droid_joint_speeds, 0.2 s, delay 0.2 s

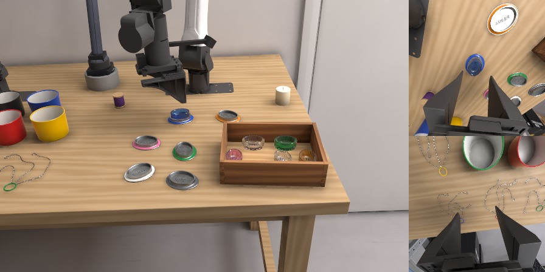R joints 1 29 70 85 90 -1, 398 -298 116, -7 0 -100, -3 100 0, 75. L joints 25 -14 128 65 91 -49, 236 259 73, 2 1 -100, 96 28 2, 56. Camera 1054 337 475, -84 -3 -54, 0 100 -5

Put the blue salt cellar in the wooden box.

[0.00, 0.00, 0.00, 0.00, 0.00, 0.00, 0.00, 0.01, 0.00, 0.04, -0.05, 0.00, -0.06, 0.26]
